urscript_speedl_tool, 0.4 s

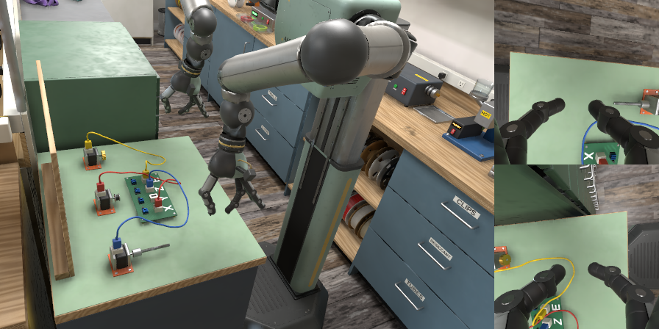R -143 598 1130, -27 96 11, 88 20 42, 25, tips 0 -22 145, 23 103 129, 0 21 147, -23 101 131. L 31 614 700, -3 96 -29, -88 -16 -45, 26, tips 0 23 145, 23 -101 131, 0 -21 146, -23 -102 129. Base. Camera 755, 9 56 82, 99 -15 0

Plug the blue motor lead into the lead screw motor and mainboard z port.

speedl(in_tool([0.034, 0.024, -0.003, 0.03, 0.07, -0.01]), a=5) # right
rq_move(204) # right
set_thumb([0.000, 0.000, 0.000]) # right
set_index([0.000, 0.000, 0.000]) # right
set_middle([0.000, 0.000, 0.000]) # right
set_ring([0.000, 0.000, 0.000]) # right
speedl(in_tool([0.014, -0.102, -0.057, -0.12, 0.01, -0.01]), a=5) # left
rq_move(203) # left
set_thumb([0.000, 0.000, 0.000]) # left
set_index([0.000, 0.000, 0.000]) # left
set_middle([0.000, 0.000, 0.000]) # left
set_ring([0.000, 0.000, 0.000]) # left
set_base([0.000, 0.000, 0.000])
